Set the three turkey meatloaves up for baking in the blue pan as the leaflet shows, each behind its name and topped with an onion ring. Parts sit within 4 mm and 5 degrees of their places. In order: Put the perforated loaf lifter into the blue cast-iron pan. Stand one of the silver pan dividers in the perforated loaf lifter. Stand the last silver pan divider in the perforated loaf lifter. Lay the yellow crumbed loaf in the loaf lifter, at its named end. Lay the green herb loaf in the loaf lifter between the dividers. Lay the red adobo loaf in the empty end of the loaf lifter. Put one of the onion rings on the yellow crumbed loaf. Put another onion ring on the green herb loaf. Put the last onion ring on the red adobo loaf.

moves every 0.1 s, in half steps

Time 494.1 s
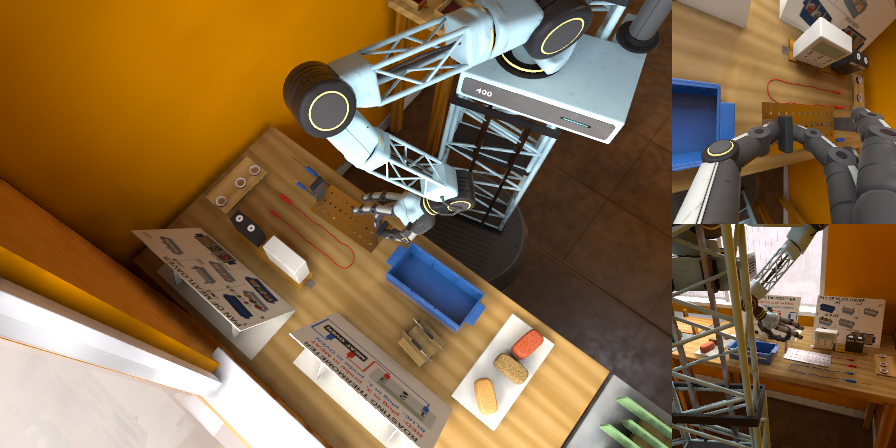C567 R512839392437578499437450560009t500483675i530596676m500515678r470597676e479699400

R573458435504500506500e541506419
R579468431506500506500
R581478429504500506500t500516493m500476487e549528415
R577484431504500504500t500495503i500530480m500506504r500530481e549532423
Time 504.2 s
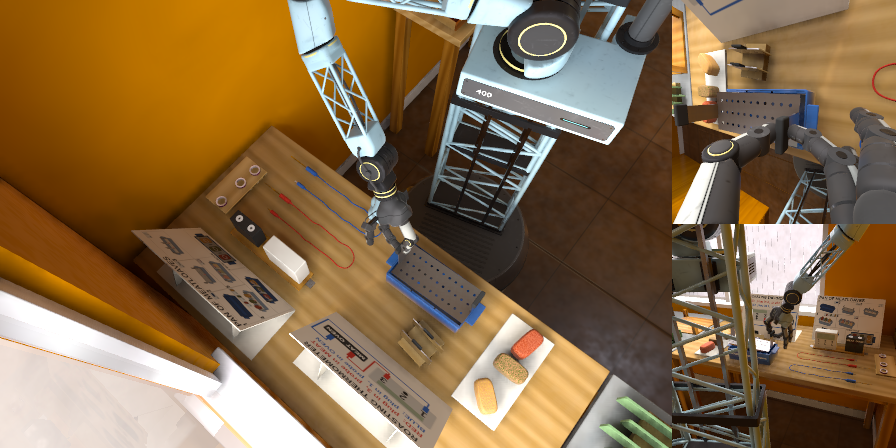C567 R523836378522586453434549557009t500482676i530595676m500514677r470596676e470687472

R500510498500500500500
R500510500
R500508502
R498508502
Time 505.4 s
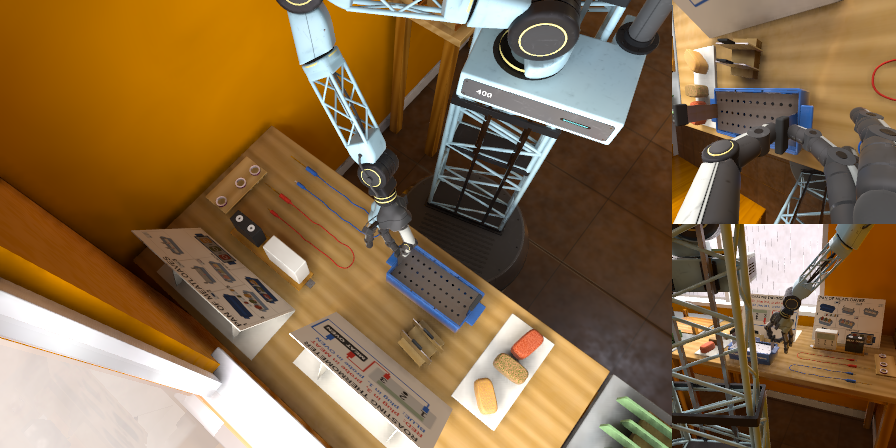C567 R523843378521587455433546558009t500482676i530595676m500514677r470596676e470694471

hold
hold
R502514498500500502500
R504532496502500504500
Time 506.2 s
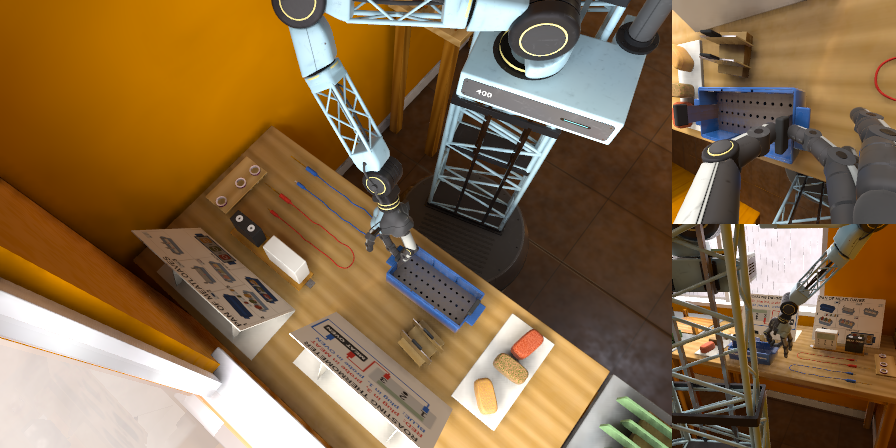C567 R523851378518588457431543559009t500482676i530595676m500514677r470596676e469702469

R500514500t500506498m500491497r500499500
Rt500499500m500500501r500501500
Rm500501501r500501500
R500504500m500501500
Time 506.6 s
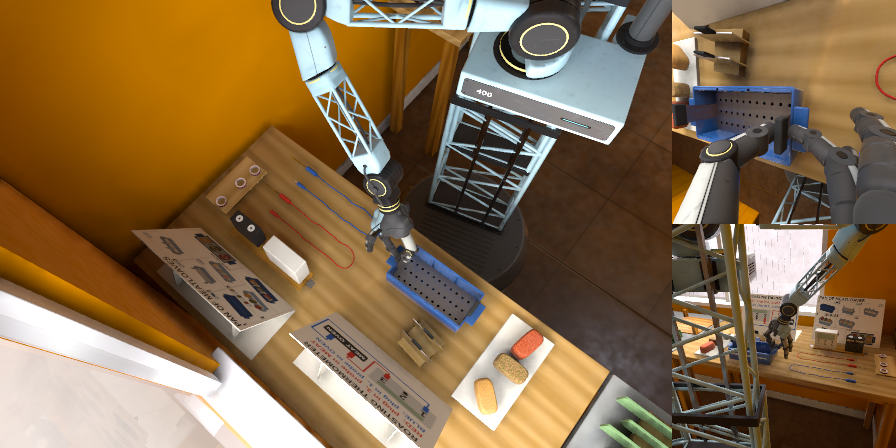C567 R523853378517589458431542559012t500480676i530595676m500515678r470596676e468703468

Rt500500499m500501499
Rt500498499m500503499
Rt500495500i500510495m500507500r500509495
Rt500494500i500517491r500516491
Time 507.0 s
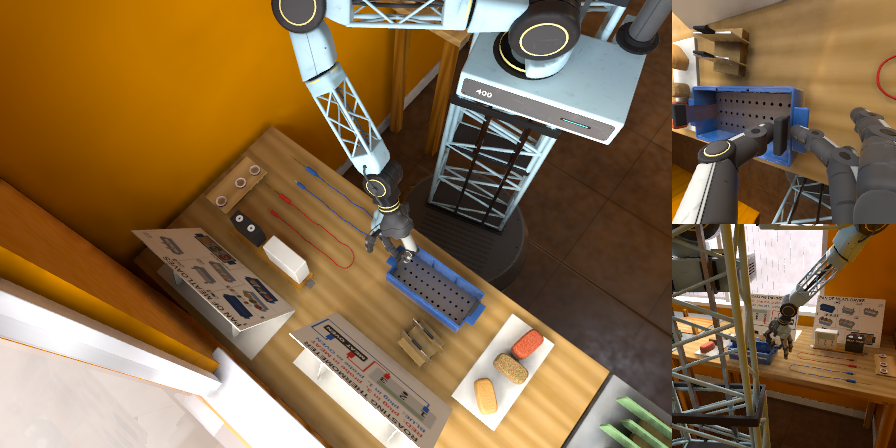C567 R523853378518589458431542559017t500478676i530597675m500519677r470597676e469704468

Rt500497500i500520488m500504501r500520487
Ri500516489r500516489
Rt500501500i500512491r500513490
Ri500509493r500509493
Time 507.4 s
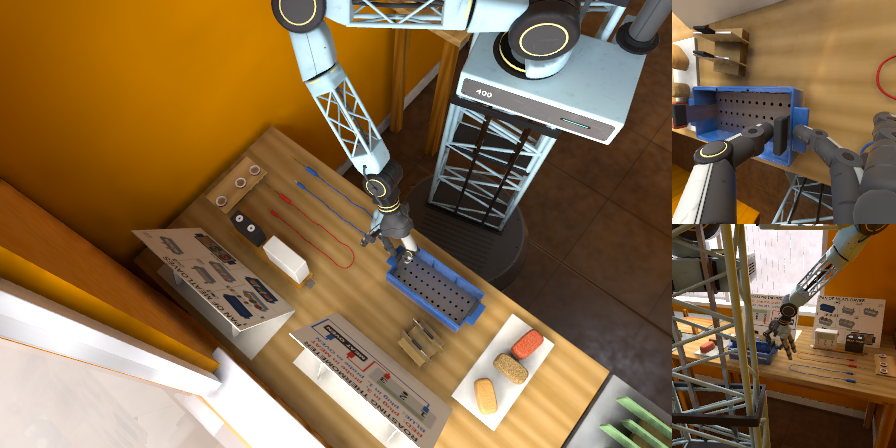C567 R523853378518589458431542559025t500475676i530619662m500523678r470619662e469703468

hold
Ri500502498r500502498
Ri500502498
Rr500501499
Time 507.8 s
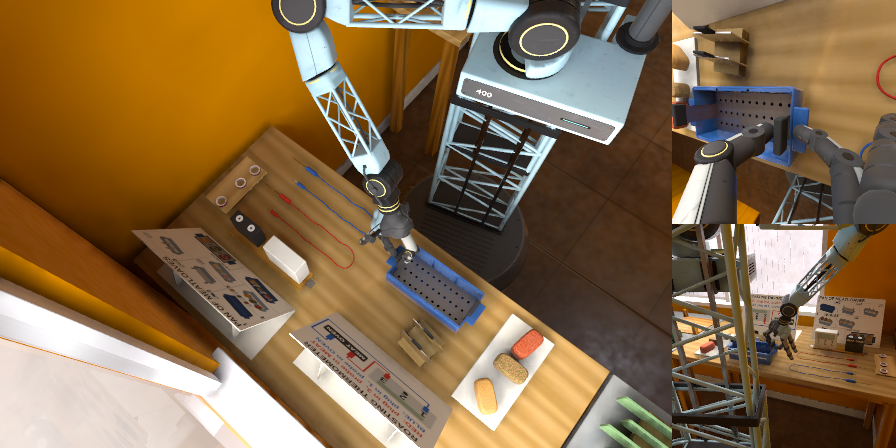C567 R523853378518589458431542559024t500475676i530622659m500523678r470622659e469703468

Ri500503497r500504497
R500502500
Rr500502498
hold
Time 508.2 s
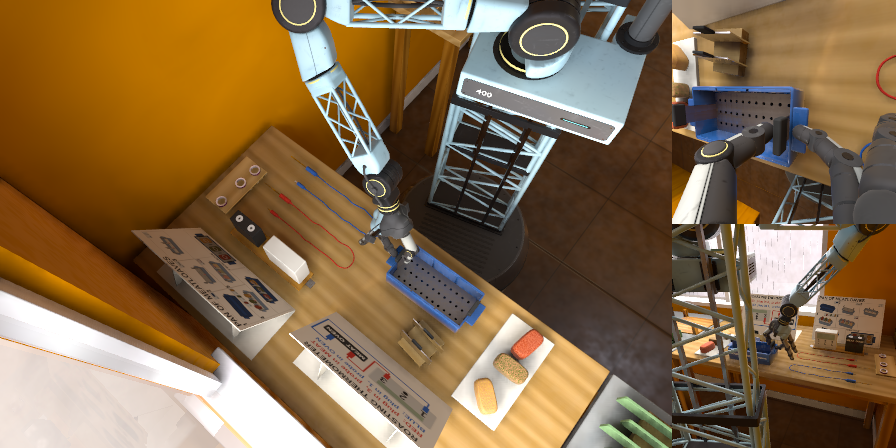C567 R523853378518589458431542559023t500475676i530622659m500522678r470625656e469704468

R500500498i500504496
hold
R500488500
R500468500
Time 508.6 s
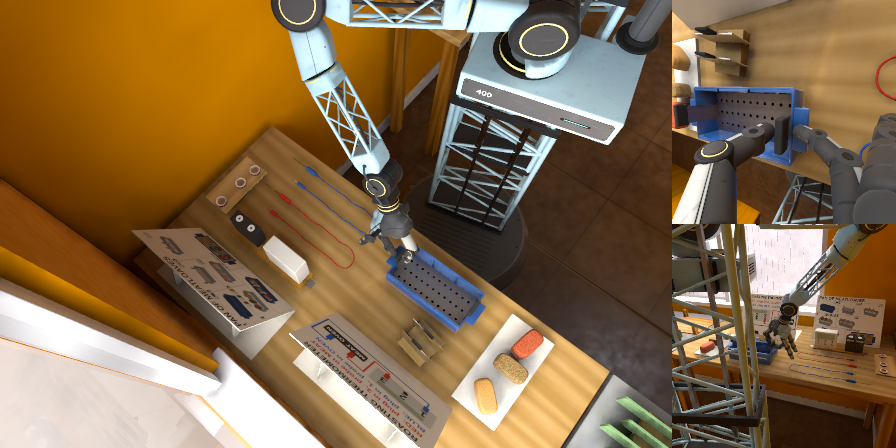C567 R523853378518589458431542559023t500475676i530622659m500522678r470625656e469703468

R500448500
R500432500
R502432492502508500500t500503500i500503498m500496500
R504448482506520500500t500502500m500496499r500499501
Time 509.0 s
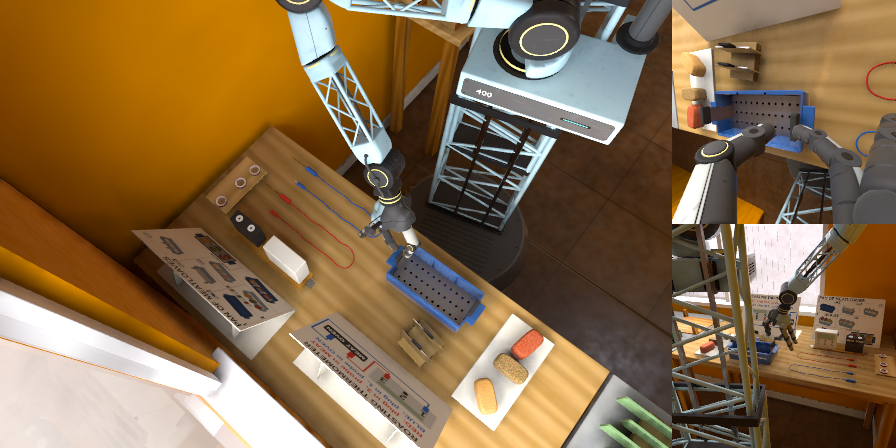C567 R523838377515589458434541563021t500477676i530623658m500521678r470625656e469689468

R505466462512532500500t500508498i500499500m500487496r500495504
R507478442518544500500t500502500i500501499m500498500r500499500
R511490426522552498500t500504499i500501500m500495499r500499500
R513498418524554496500t500509497i500495504m500489496r500495504
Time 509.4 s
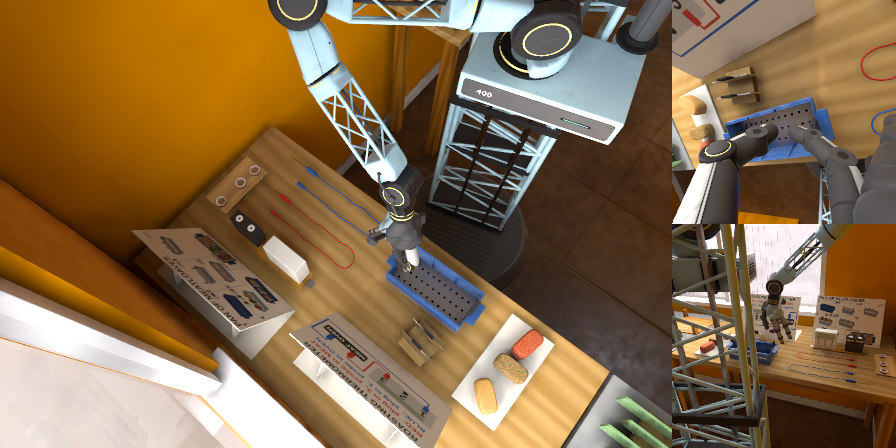C567 R525834364504595468460531586009t500481675i530625657m500514677r470622658e469689455

R511504416524556492500t500499501i500500499m500503501r500502499e500526386
R509508416522556490500i500502498e505532398
R509512418520556488500i500505496r500504497e509536406
R507512418518556488500i500505496e511538416
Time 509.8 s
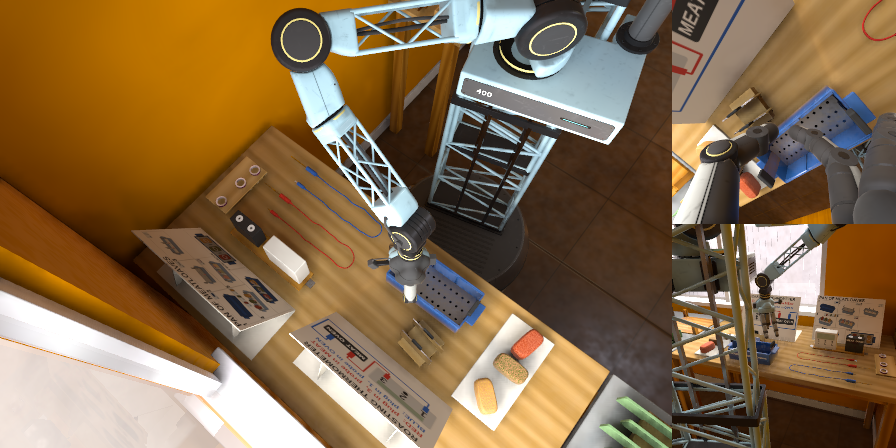C567 R526836347502598483503517598013t500480676i530621660m500517678r470625657e469695432

R507516420518556486500i500504496e511542428
R507518422516556482500e509548440
R507520422512556480500i500503497e509556458
R505522424508554480500i500503497e510562468
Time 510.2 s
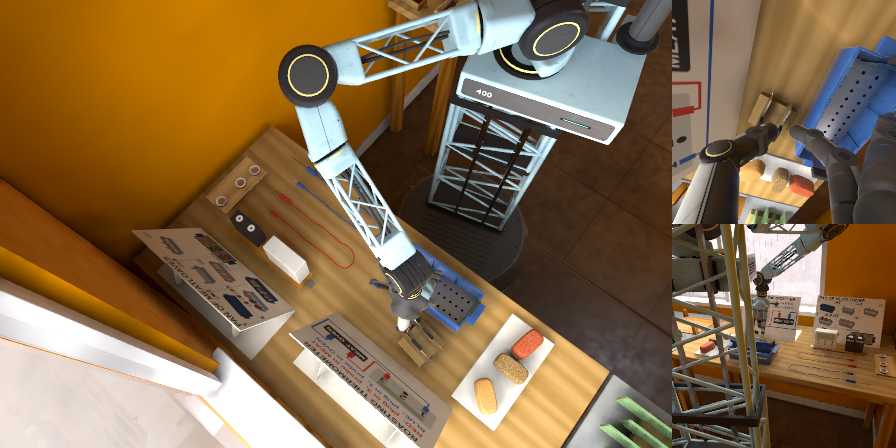C567 R528840330511599491546503589014t500480676i530621660m500517678r470625657e472706419

R503524428506552480500e510558474
R503526434504550480500e510562482
R503524446502542484500
R501522462500530488500i500503497
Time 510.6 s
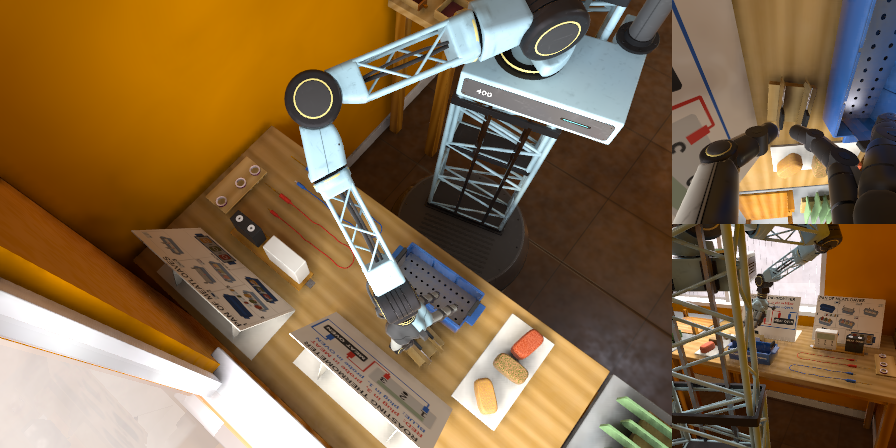C567 R529845317520598491571492570014t500480676i530621661m500517678r470625657e474718414

R502514476498516492500
R500506490498506498500
Ri500503497
hold
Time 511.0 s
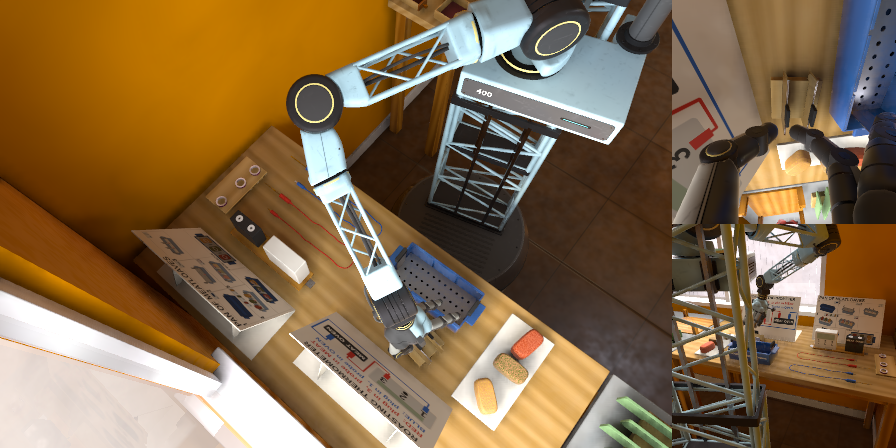C567 R529847314522597488576490564014t500480676i530619662m500517678r470625657e475721413

Ri500503497
R502506502500500498500i500506495
R506518506500500496500
R506528506500500496500i500505496e502530508
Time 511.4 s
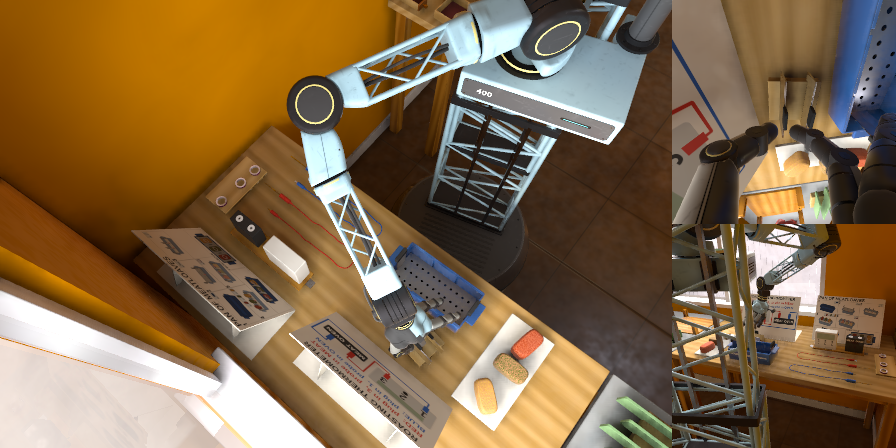C567 R530849315524596488576489564014t500480676i530622660m500517678r470625657e475723414

R504528502i500503497
R506528500500500498500
R506526498
R504518498
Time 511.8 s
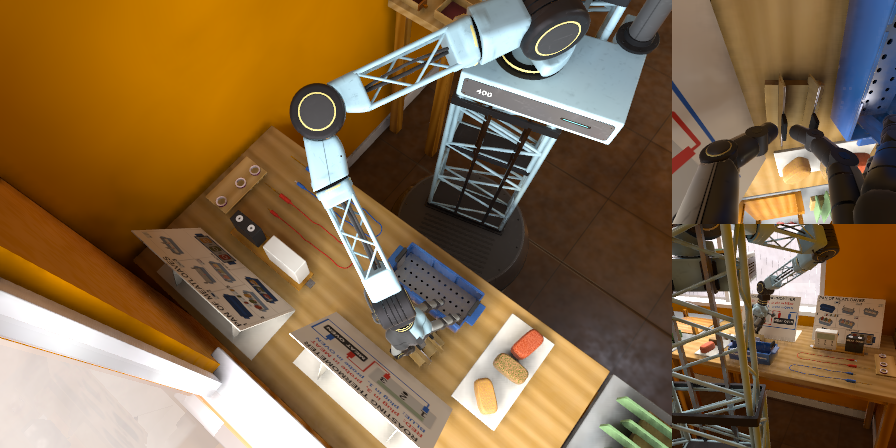C567 R531855315525596489575488565014t500480676i530624657m500517678r470625657e476728413

R502508500
hold
hold
Rt500504500m500497500
Rt500505500m500496500
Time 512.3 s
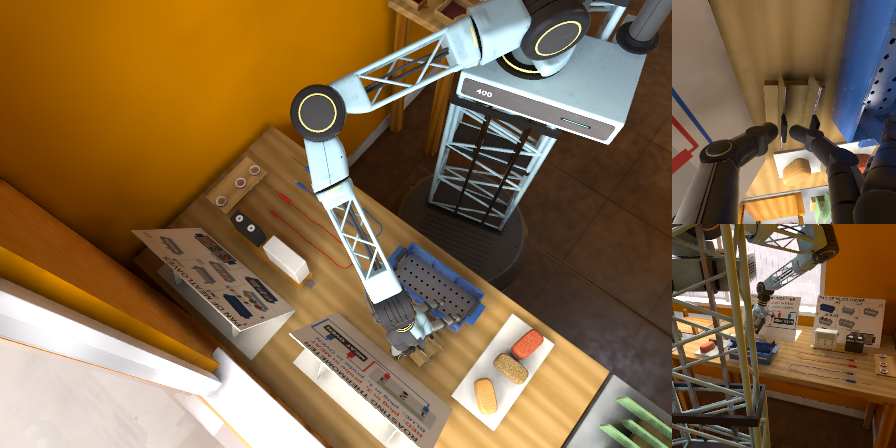C567 R531856315525596488575488565013t500480676i530625657m500517678r470625657e476728413

Rt500505500m500496500
Rt500505500m500496500
Rt500505500m500496500
Rt500505500m500496500
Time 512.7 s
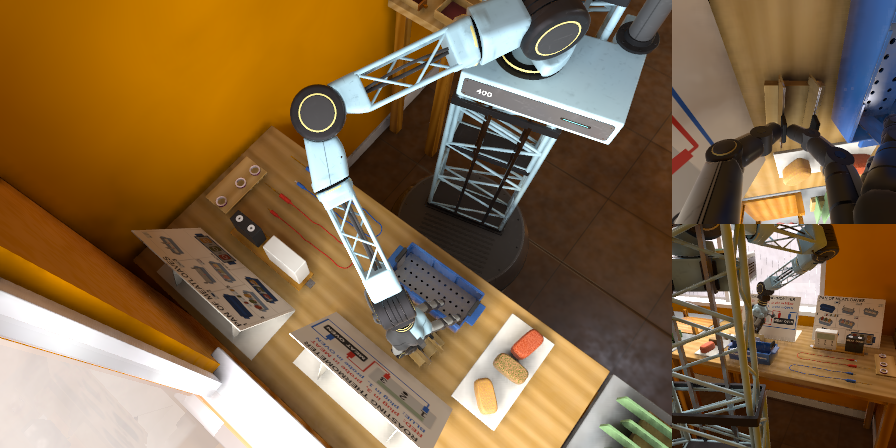C567 R531856315525596488575488565004t500485676i530625657m500513678r470625657e476728413

Rt500504498i500499501m500494497
Rt500511494i500494505m500481491r500496503
Rt500519490i500493506m500470483r500492506
Rt500521489i500492506m500468482r500493506
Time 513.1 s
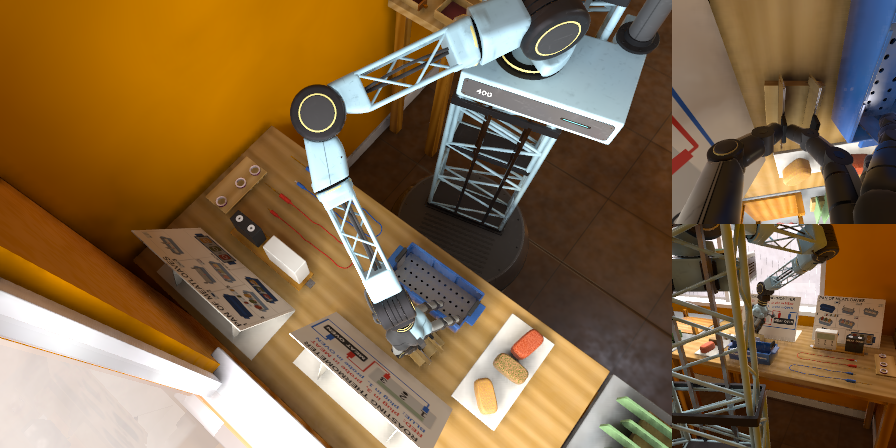C567 R531856315525596488575488565000t500488675i530620661m500511677r470620661e476728413

Ri500492506r500492506
Ri500492506r500492506
Ri500492505r500492506
Ri500492505r500492505
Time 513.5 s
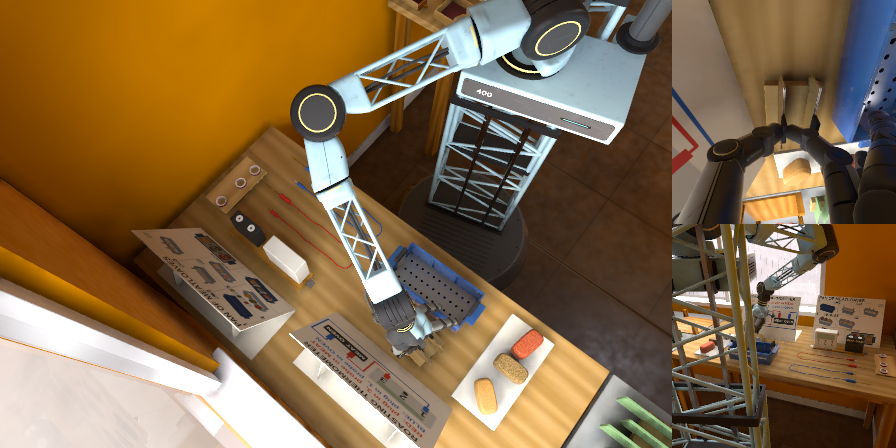C567 R531856315525596488575488565000t500488675i530612667m500511677r470612667e476728413

Ri500492505r500492505
R500488500i500492505r500493504
R500470500i500492505r500493504e494484508
R498450498500506500500e492474510
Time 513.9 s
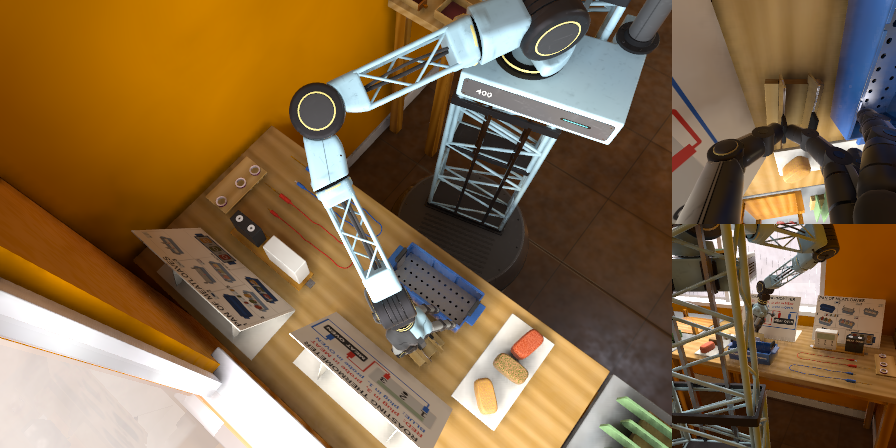C567 R531853315525596488576488564000t500488675i530601674m500511677r470602673e475727414

R496436496500516500500e488460516
R492432502498528500500r500497501e484450528
R496438520496538500500e483454542
R501448542496546500500e481484570
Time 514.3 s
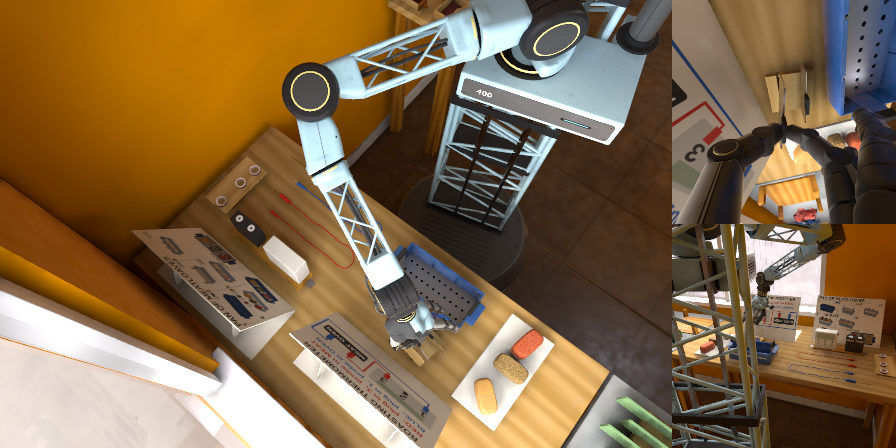C567 R530840316521596482587490548000t500488675i530598675m500511677r470598675e472717420

R505462562496550500500r500497501e481520598
R509472572496550500500e485528602
R513482578498552502500e491526590
R517490580498554502500e497536588
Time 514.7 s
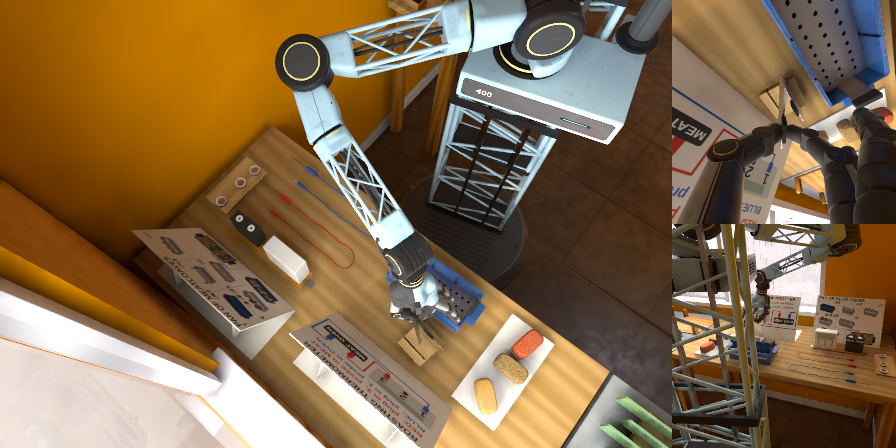C567 R531833328513596474598491518000t500488675i530598675m500511677r470595676e469722440

R519498584498554502500e505554588
R521502588498556504500e511566586
R523508588498558504500e519576580
R527512584500558504500
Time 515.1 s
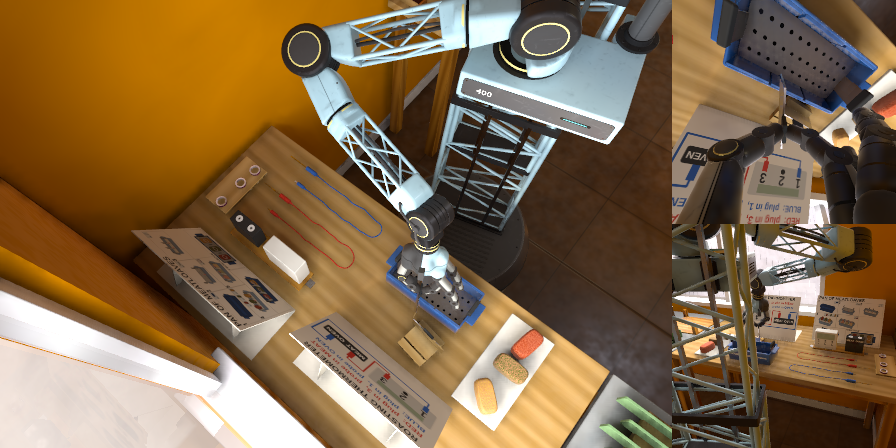C567 R535833347499595469597493476000t500488675i530598676m500511677r470595676e471735460

R527514576500552504500e523562540
R525516568500546506500
R521516554502534504500
R519514538502522502500
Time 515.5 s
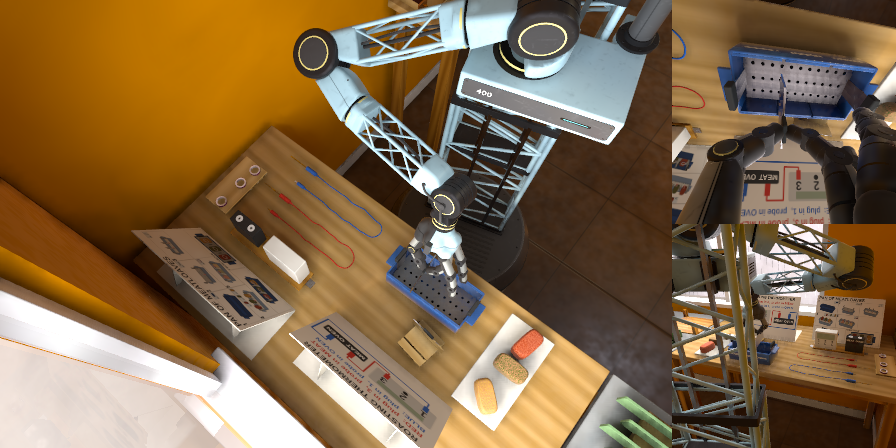C567 R540835363484594471580495440000t500488675i530598676m500511677r470595676e476748469

R510508520502510502500
hold
hold
hold
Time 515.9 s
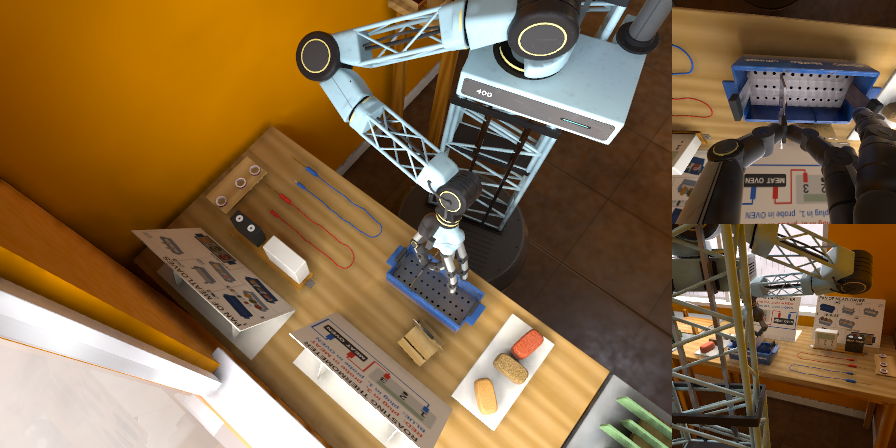C567 R542836366482594472577496437000t500488675i530598676m500511677r470595676e477750469

R498504500498500498500
R498508502494500494500e506502534
R496510504494498492500e509502544
R496508504494498492500
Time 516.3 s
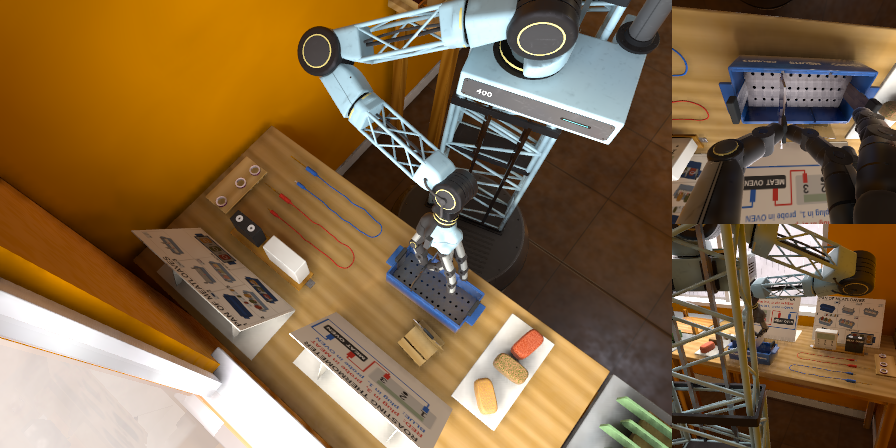C567 R541838366486594469577491437000t500488675i530598676m500511677r470595676e478750474

R500510500494498494500
R500510500
R500510500
R502510502
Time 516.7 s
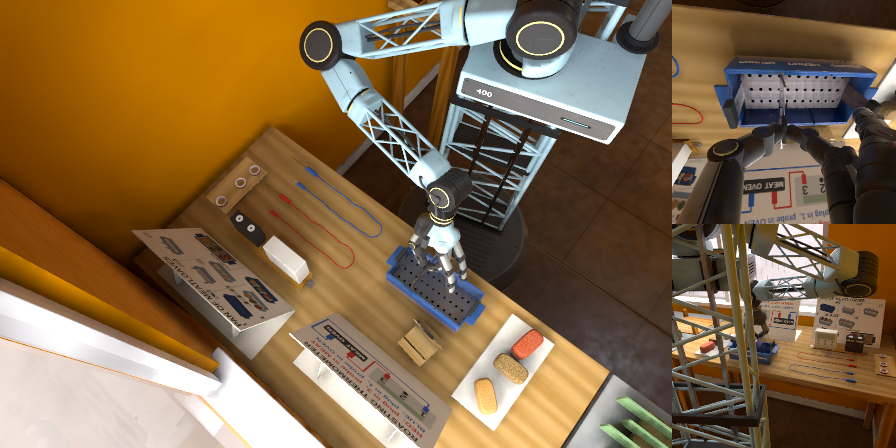C567 R541840366488594467578488438000t500488675i530598676m500511677r470595676e479751478

R502510502
R502508502500500498500
R500508500502500498500
R500510500
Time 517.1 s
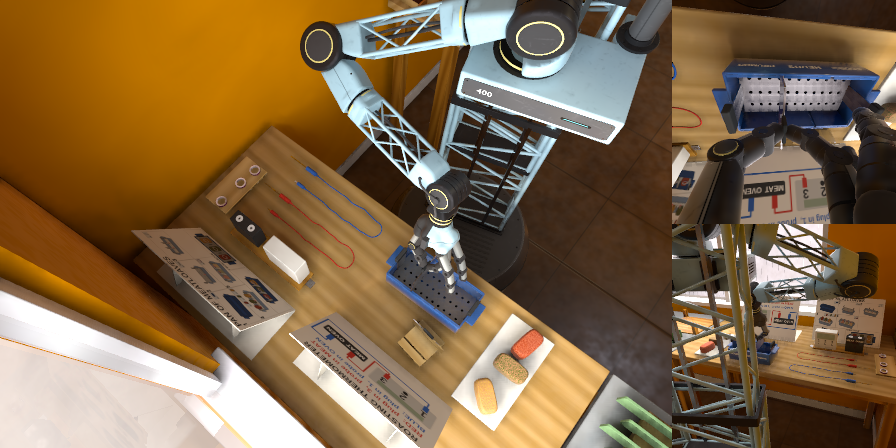C567 R541842366489594467578487438000t500488675i530598676m500511677r470595676e479751478

R500510498502500498500
R498510498502500498500
R498506498502500498500
hold
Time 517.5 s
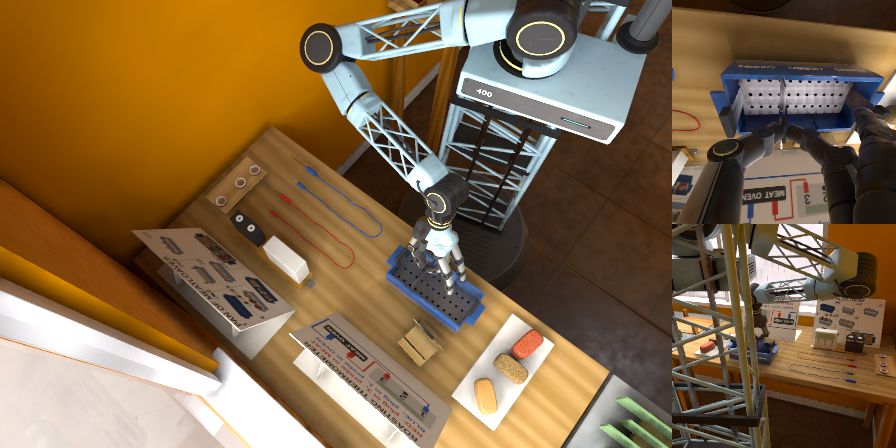C567 R541844366490594468577487438000t500488675i530598676m500511677r470595676e479751477

hold
R500502500
R500516500504500498500e502510496
R498530498506500496500e502510488
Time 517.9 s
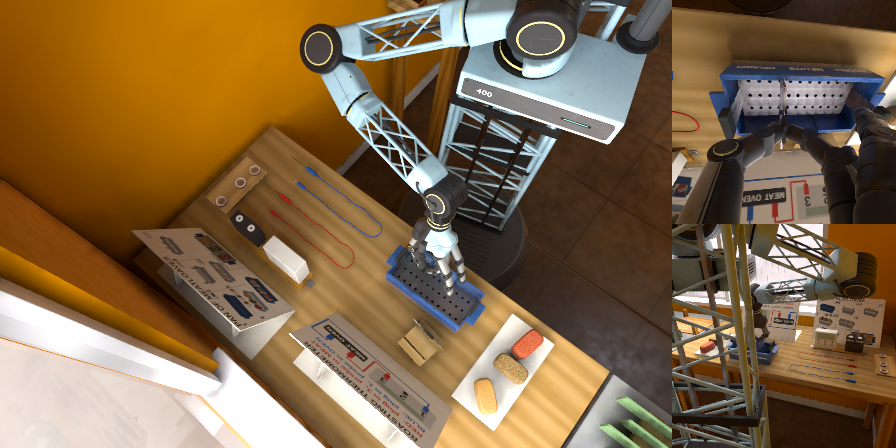C567 R541846366491595469577487438000t500488675i530598676m500511677r470595676e479752476

R498534496506500496500e490490474
R498530498504500496500e481470462
R500526500e488480472
R500522500t500515493m500476488
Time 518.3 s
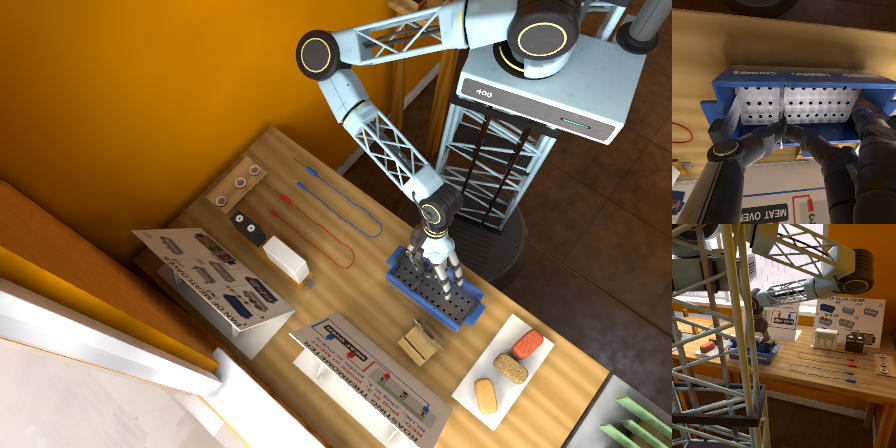C567 R540853365493596472577487437000t500488675i530598676m500511677r470595676e477749470

R500512502t500505498m500491497
Rt500499500m500500501
Rm500501500
hold
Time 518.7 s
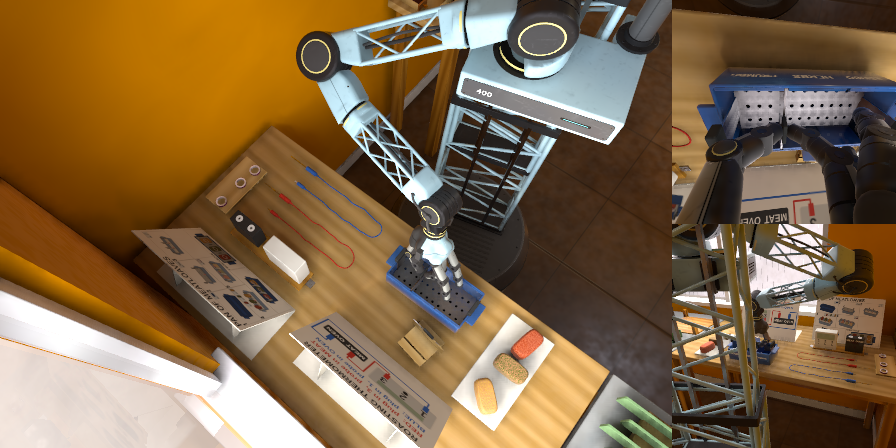C567 R540854366493596472577487437004t500486675i530598676m500513678r470595676e477750470

Rt500499500m500500499
Rt500497500m500502499
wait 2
Rt500498500i500509495r500510495
Ri500515491m500501501r500519489
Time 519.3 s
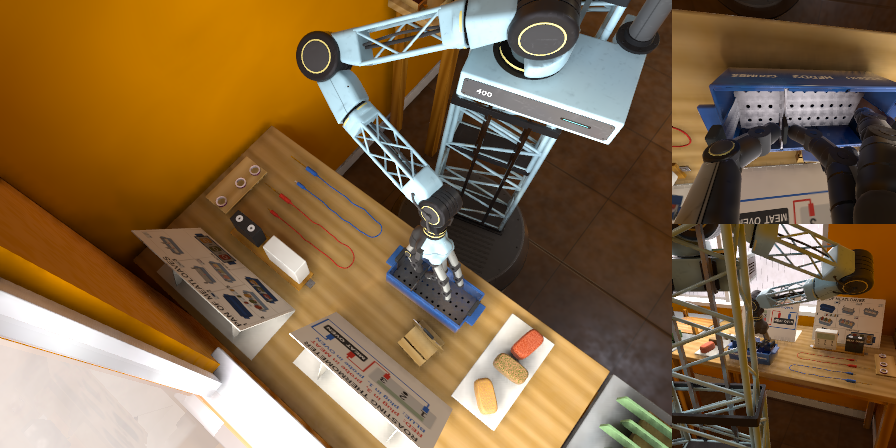C567 R540854366493596472577487437009t500483676i530602673m500515677r470600674e477750470

Rt500498500i500519487r500520488
Ri500516488r500518488
Ri500512491r500511492
Ri500507494r500507494
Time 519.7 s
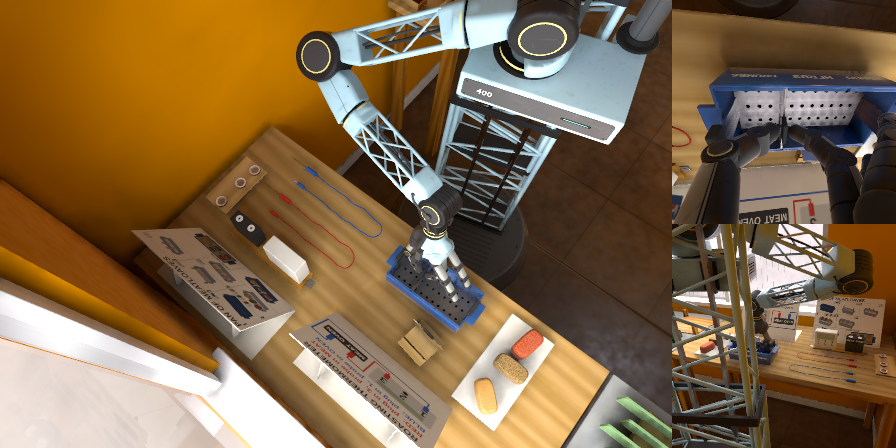C567 R540854366493596472577487437011t500482676i530622659m500516678r470621660e477750470

Ri500504497r500504496
hold
Ri500501499
R502496500
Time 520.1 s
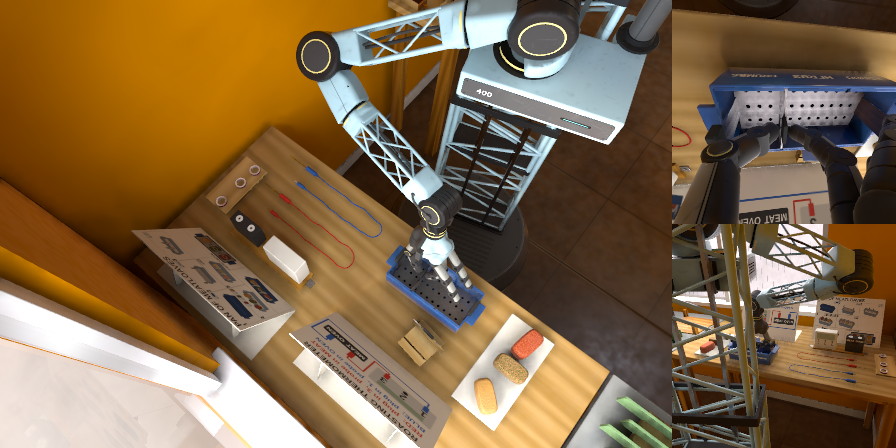C567 R540854366493596472577487437011t500482676i530624658m500516678r470624657e477750470

R502478500
R500460498502502500500
R500450496506512496500e492482492
R500448488510522494500t500498500m500502500e496496484
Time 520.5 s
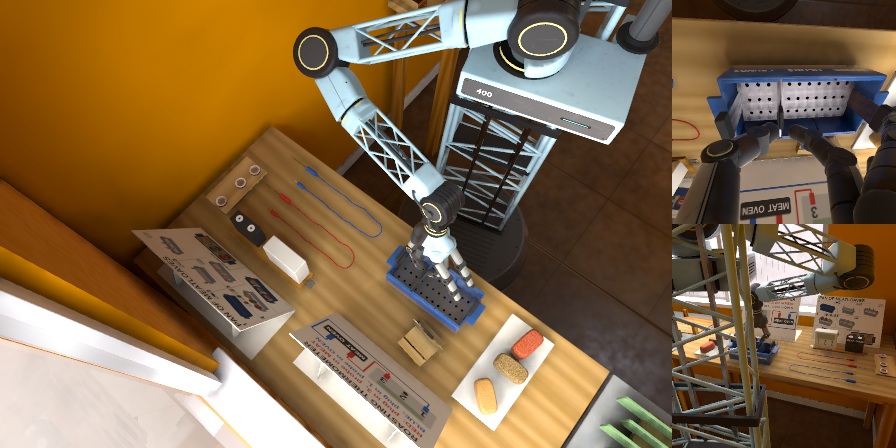C567 R541845365494597475573487432011t500481676i530624657m500516678r470624657e476746469

R498458476516536490500e500516468
R495472464518546484500e501518450
R495486454520552480500e491494430
R495490452518552480500e493496438
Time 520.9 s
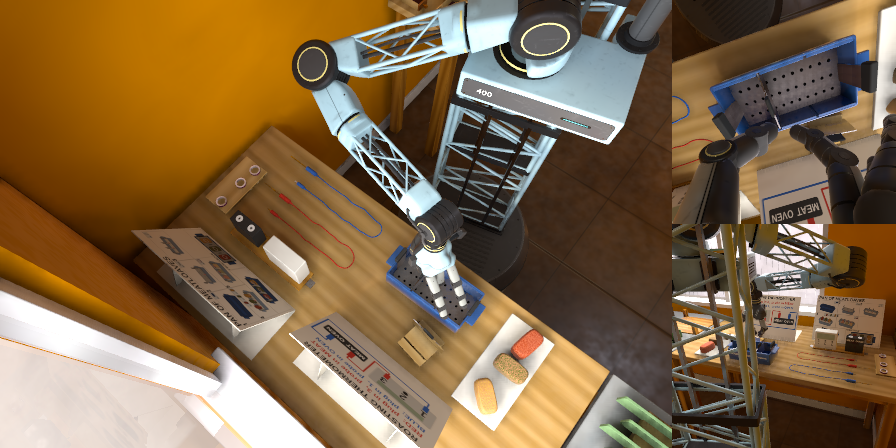C567 R540840357500599489544491411015t500480676i530624657m500518678r470624657e475748459

R495496450516552478500e495494448
R493500452512552476500e497494462
R491502452508552474500e496486470
R493506454506552472500e498496486
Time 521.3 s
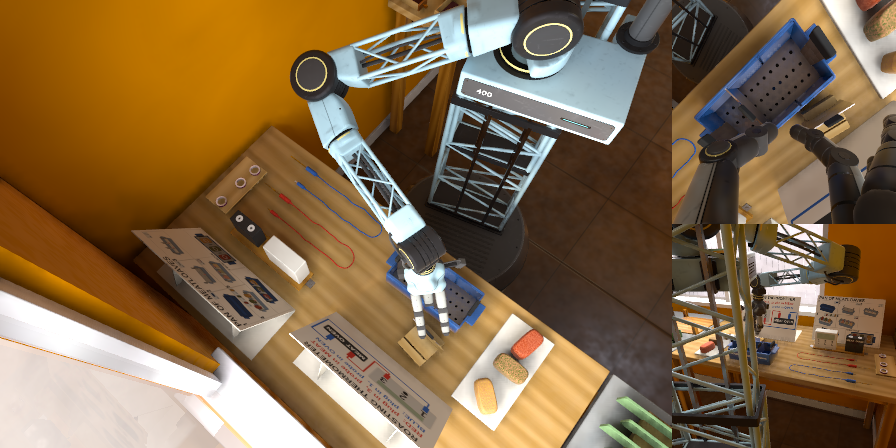C567 R539840347515599495504495400015t500480676i530624657m500518678r470624657e474746449

R493508454504550472500e498494494
R493510456500550472500e502504506
R491512456498552472500e500502514
R493514460494552472500e500502520
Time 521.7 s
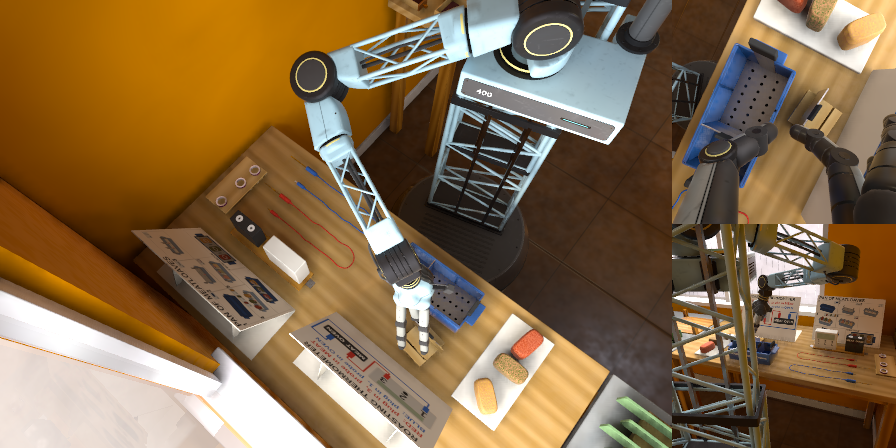C567 R538842337532594487465499406015t500480676i530624657m500518678r470624657e474746448

R491516460492552474500e500502524
R493520462490552474500e507520536
R496520466488548478500e506518534
R498520472486542482500e500500524
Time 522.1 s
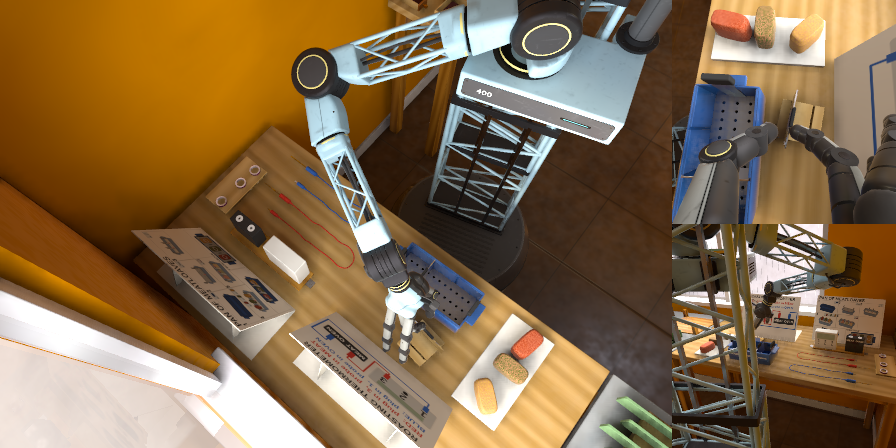C567 R537846328540586468434503425015t500480676i530624657m500518678r470624657e475748453

R498518480488532486500e498492514
R498516488490520492500e502506514
R500508496494510496500
R502502500
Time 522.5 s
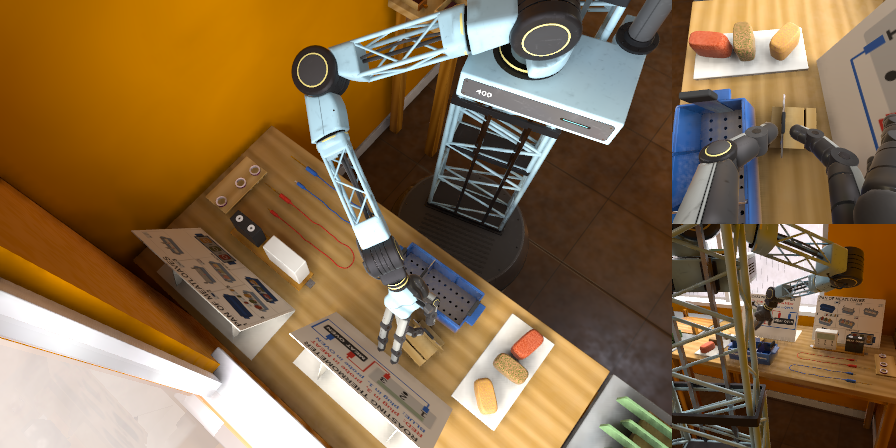C567 R537848326540582458424503435015t500480676i530624657m500518678r470624657e475748455

hold
hold
R504512496
R510522494498500502500e498494478
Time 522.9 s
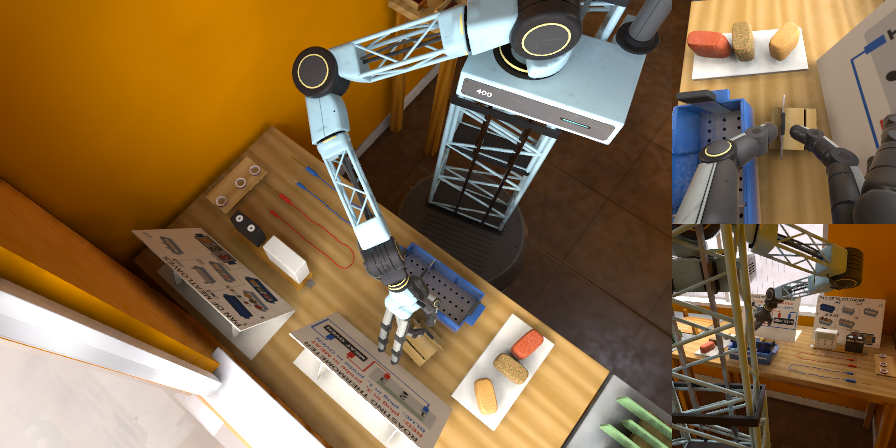C567 R537850325539582458424503435015t500480676i530624657m500518678r470624657e475749455

R512528490e494482466
R510526490498502504500e498492472
R510526492
R510524494498500502500
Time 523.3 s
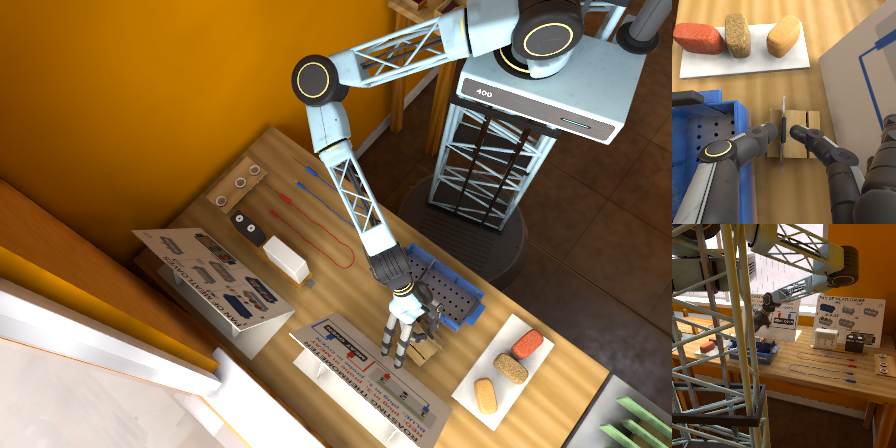C567 R540856323537582457424501435015t500480676i530624657m500518678r470624657e475748449

R506514496
hold
hold
Rt500501500m500498500
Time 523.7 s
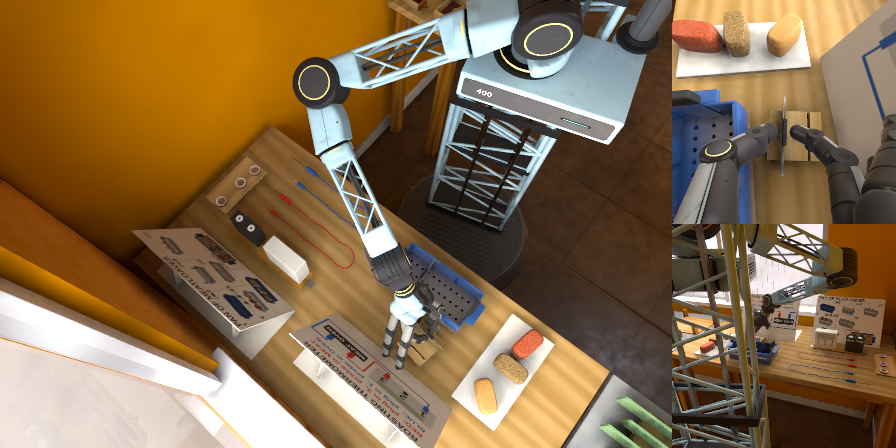C567 R540857323537582456424500435015t500480676i530624657m500518678r470624657e475749449

Rt500504500m500495500
hold
Rt500504500m500495500
Rt500504500m500495500
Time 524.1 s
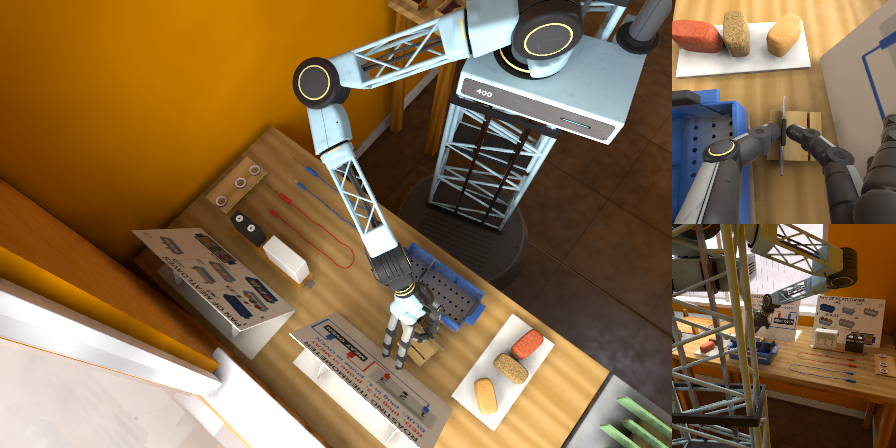C567 R540857323537582456424500435005t500484676i530624657m500513678r470624657e475749449

Rt500504500m500495500
Rt500502500m500498500
Rt500507497i500498502m500488494r500498502
Rt500515493i500493506m500476487r500495504
Rt500521489i500493506m500467480r500493506
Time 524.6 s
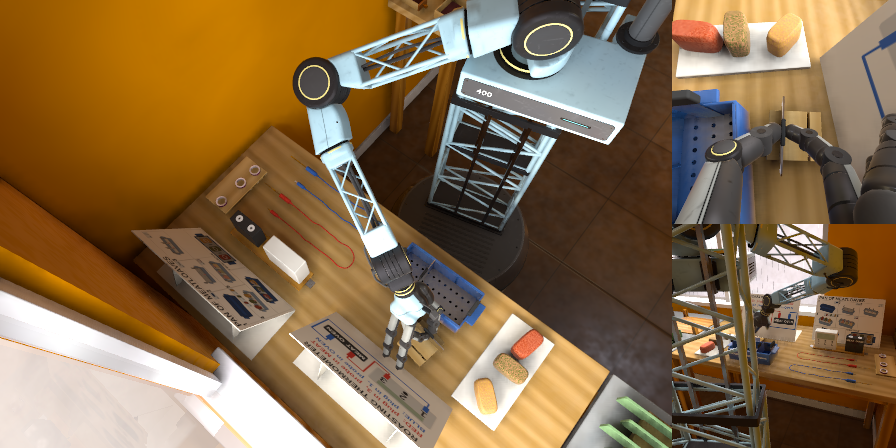C567 R540857323537582456424500435001t500485676i530623658m500510678r470623658e475749449

Ri500492506m500469482r500492506
Rt500520490i500492506m500468482r500492506
Ri500492506r500492506
Ri500492505r500492505
